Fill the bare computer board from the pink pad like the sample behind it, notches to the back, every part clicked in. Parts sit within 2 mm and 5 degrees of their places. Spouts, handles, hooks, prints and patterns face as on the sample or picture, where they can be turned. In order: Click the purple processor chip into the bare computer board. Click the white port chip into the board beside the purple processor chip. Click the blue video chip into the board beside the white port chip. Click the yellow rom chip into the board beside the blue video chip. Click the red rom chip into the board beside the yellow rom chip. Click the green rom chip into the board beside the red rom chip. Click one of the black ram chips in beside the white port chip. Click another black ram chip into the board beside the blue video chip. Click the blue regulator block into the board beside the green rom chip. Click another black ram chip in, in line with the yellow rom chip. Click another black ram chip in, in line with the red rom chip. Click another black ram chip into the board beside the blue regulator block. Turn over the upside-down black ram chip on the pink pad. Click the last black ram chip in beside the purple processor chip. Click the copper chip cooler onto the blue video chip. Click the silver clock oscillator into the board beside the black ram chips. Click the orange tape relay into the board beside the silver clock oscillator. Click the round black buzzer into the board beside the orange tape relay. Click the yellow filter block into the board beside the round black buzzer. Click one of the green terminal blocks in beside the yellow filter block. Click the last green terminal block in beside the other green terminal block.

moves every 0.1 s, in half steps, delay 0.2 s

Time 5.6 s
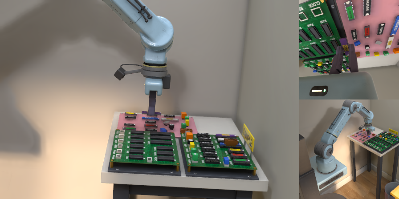C514 R511584563498600500502500600014e446489550

R505530489
R500518500
R500506500
hold
hold
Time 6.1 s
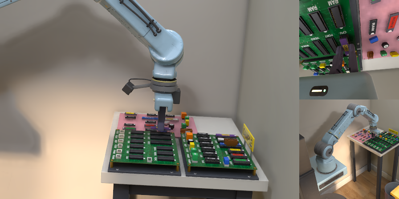C514 R514590557499600500501500600014e448493547

R500506500
R500510500
R500514500
R500514500
R500518500
R500524500
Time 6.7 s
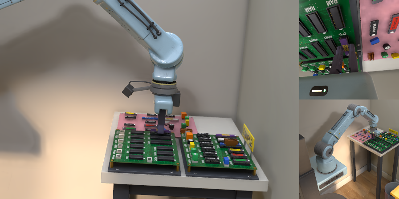C514 R514592557499600500501500600014e449495548

hold
R500524500
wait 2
R500512500
R500504500
R500502500
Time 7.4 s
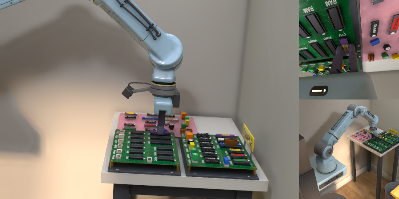C514 R514593557499600500501500600014e449495548

R500502500500500500510
R500500500500500500504
hold
hold
hold
